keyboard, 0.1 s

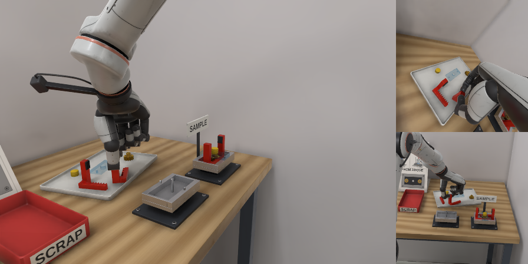R -186 255 582, 2 100 -1, -15 1 99, 0, tips 25 49 154, 26 80 156, 9 62 97, -14 57 86, -30 57 78. Camera 299, 0 28 96, 100 0 0

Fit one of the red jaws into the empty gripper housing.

> x1 middle 0 0 -1 ring 0 0 -1
